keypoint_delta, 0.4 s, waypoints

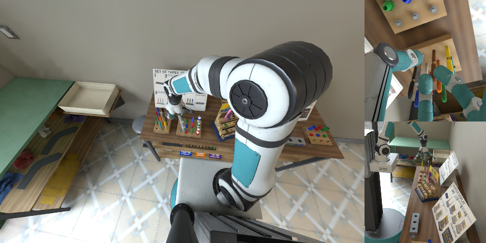R -38 637 427, -1 100 8, -99 1 -14, 21, tips 0 -18 146, 113 -37 129, 11 15 146, -10 15 146, -112 -36 130. Base. Camera 844, 0 86 51, 100 0 0

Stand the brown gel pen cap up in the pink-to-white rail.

R427529524505499499495499504t500500500i501500499m500500500r500499500l500500500 B500500500
